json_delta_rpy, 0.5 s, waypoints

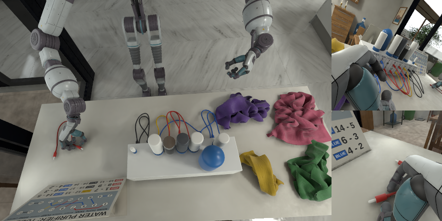R 781 -379 0, 45 22 -87, 43 -90 -1, 15, tips 25 32 133, 26 81 135, 9 54 92. L 473 486 191, 8 -90 -43, -98 0 -18, 12, tips 24 -35 133, 26 -81 135, 8 -55 93. Base. Camera 1054 165 970, -43 -2 -90, 5 100 -5

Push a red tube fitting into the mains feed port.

{"right": {"position": {"x": -5.4, "y": -2.9, "z": 21.0}, "grip": 0.04, "thumb": {"thumb_x": -1.2, "thumb_y": 3.2, "thumb_z": 0.0}, "index": {"index_x": -0.3, "index_y": -0.9, "index_z": 0.0}, "middle": {"middle_x": 0.0, "middle_y": -0.2, "middle_z": 0.0}}, "left": {"position": {"x": 0.0, "y": -0.3, "z": 0.0}, "thumb": {"thumb_x": 0.4, "thumb_y": 0.5, "thumb_z": 0.4}, "index": {"index_x": 0.0, "index_y": -0.2, "index_z": -0.1}, "middle": {"middle_x": 0.0, "middle_y": 0.0, "middle_z": -0.1}}}
